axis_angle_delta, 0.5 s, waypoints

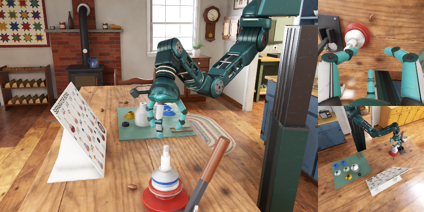R 405 477 217, 0 -3 -100, -8 -100 3, 76, tips 0 -46 152, 40 23 152, -40 23 152. Base. Camera 299 1207 525, 16 -94 -31, -99 -17 0

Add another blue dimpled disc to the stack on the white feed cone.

position: 3.8 -19.2 -4.9; rotation: 0.00 0.01 -1.00 18.0; gripper: 7.5; thumb: 0.0 0.0 0.0; index: 0.0 0.0 0.0; middle: 0.0 0.0 0.0
base: 0.0 0.0 0.0
